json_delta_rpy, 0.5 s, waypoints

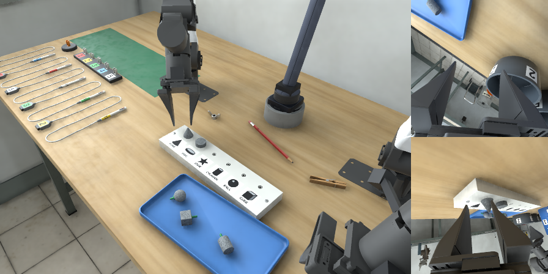R 233 -137 866, 43 46 -78, -71 70 3, 38. L 383 307 930, 36 -28 -89, -17 92 -36, 75. Camera 640 335 1336, -55 -53 -64, -69 72 -1

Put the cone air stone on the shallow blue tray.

{"right": {"position": {"x": 1.3, "y": 14.6, "z": -10.2}, "rotation": {"roll": -1.5, "pitch": -0.2, "yaw": 2.7}}}
